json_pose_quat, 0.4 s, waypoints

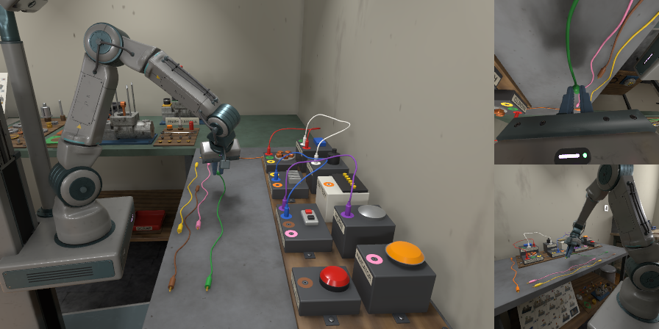R 461 55 75, -4 52 -85, -100 -9 -1, 10. Camera 366 -942 495, 17 91 -37, 98 -19 0
{"arm": {"position": [0.461, 0.055, 0.075], "rotation": [0.187, -0.711, 0.648, 0.200], "gripper": 0.010}}

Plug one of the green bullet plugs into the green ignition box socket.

{"arm": {"position": [0.497, 0.119, 0.116], "rotation": [0.057, -0.842, 0.530, 0.083], "gripper": 0.000}}
